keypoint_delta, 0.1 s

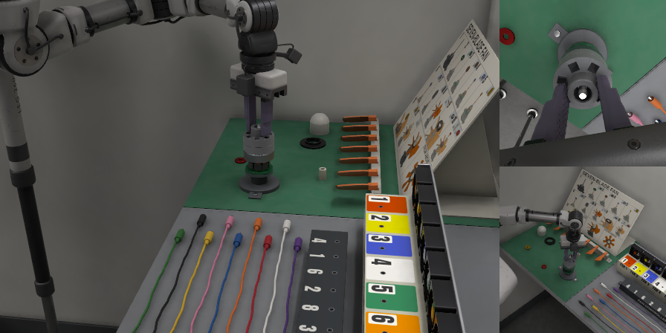R 11 487 1243, 0 100 0, 71 0 -70, 30. Base. Camera 1437, -1 42 91, 100 1 0

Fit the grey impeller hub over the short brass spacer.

R501518500519500479477500521 B500500500
